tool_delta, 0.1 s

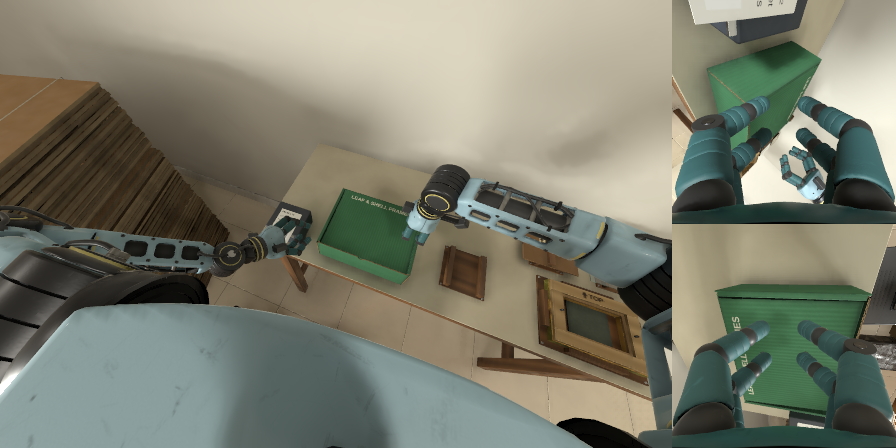R 216 543 300, 7 98 17, -37 18 -91, 26, tips 19 -21 131, 19 21 131, -19 21 131, -19 -21 131. L -97 576 306, 66 49 58, 0 -76 65, 25, tips 19 20 131, 19 -21 131, -19 -20 131, -19 21 131. Base. Camera 728, 0 87 50, 100 0 0

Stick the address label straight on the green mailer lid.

R500500500500500500499t500500500i500500500m500500500r500500500 L558483454496533519501i500500500m500499500r500500500 B500500500
